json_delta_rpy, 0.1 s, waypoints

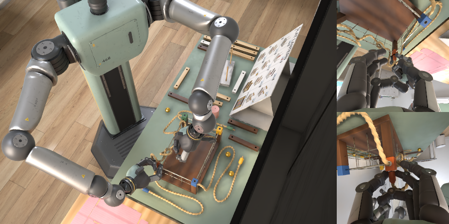R 516 -95 132, -25 85 -46, -97 -26 4, 11, tips 0 -18 145, 23 24 147, 0 11 146, -23 -21 97. L 556 -10 220, -22 -31 -93, 82 -57 0, 23, tips 0 21 145, 23 -24 147, 0 -19 147, -23 22 98. Base. Camera 1058 -305 1442, -46 25 -85, 55 83 -6

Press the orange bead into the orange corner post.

{"right": {"position": {"x": 0.3, "y": -0.1, "z": -0.9}, "rotation": {"roll": -0.1, "pitch": 0.0, "yaw": -0.1}, "grip": 0.11, "thumb": {"thumb_x": 0.0, "thumb_y": -9.1, "thumb_z": 0.2}, "index": {"index_x": 0.0, "index_y": 0.1, "index_z": 0.0}, "middle": {"middle_x": 0.0, "middle_y": 4.9, "middle_z": -1.0}, "ring": {"ring_x": 0.0, "ring_y": 0.0, "ring_z": 0.4}}, "left": {"position": {"x": 0.3, "y": -0.1, "z": -0.1}, "rotation": {"roll": 0.0, "pitch": -0.6, "yaw": 0.2}, "grip": 0.19, "thumb": {"thumb_x": 0.0, "thumb_y": 0.4, "thumb_z": 0.3}, "index": {"index_x": 0.0, "index_y": -0.1, "index_z": -0.1}, "middle": {"middle_x": 0.0, "middle_y": 0.6, "middle_z": -0.1}, "ring": {"ring_x": 0.0, "ring_y": 0.1, "ring_z": 0.8}}, "base": {"forward": 0.6, "left": 0.3, "turn_left": 0.0}}
